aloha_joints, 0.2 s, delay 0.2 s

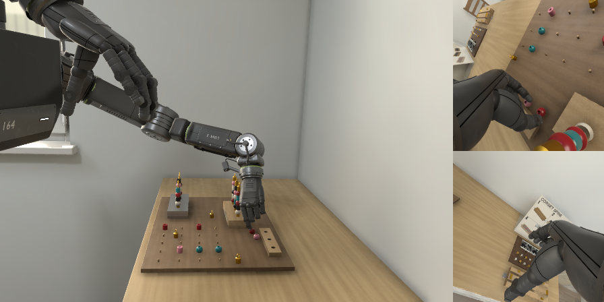R joints 142 81 -117 128 -96 79 -133, 434 -308 378, 0 0 -100, 100 0 0, 81, tips 13 -10 103, 18 89 104, 3 90 105, -11 90 102, -24 88 86. L joints 57 29 -61 57 -95 69 97, 605 183 48, 18 16 -97, 9 98 17, 14, tips 13 -20 105, 13 -58 106, 5 -37 63, -8 -34 55, -18 -33 50. Torso joints 813. Base. Camera 608 -711 416, -8 98 -20, 100 9 3
[1.001, 0.502, -1.057, 0.992, -1.659, 1.209, 1.698, 0.18, 0.013, -0.020, 0.105, 0.013, -0.058, 0.106, 0.005, -0.037, 0.063, -0.008, -0.034, 0.055, -0.018, -0.033, 0.050, 2.475, 1.413, -2.042, 2.232, -1.673, 1.375, -2.322, 1.00, 0.013, -0.010, 0.103, 0.018, 0.089, 0.104, 0.003, 0.090, 0.105, -0.011, 0.090, 0.102, -0.024, 0.088, 0.086, 0.813, 0.000, 0.000, 0.000]

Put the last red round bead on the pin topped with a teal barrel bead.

[0.998, 0.486, -1.057, 0.948, -1.655, 1.200, 1.663, 0.18, 0.013, -0.020, 0.105, 0.013, -0.058, 0.106, 0.005, -0.037, 0.062, -0.008, -0.034, 0.055, -0.017, -0.033, 0.050, 2.474, 1.412, -2.042, 2.231, -1.673, 1.374, -2.322, 1.00, 0.013, -0.010, 0.103, 0.018, 0.089, 0.104, 0.003, 0.090, 0.105, -0.011, 0.090, 0.102, -0.024, 0.088, 0.086, 0.813, 0.000, 0.000, 0.000]
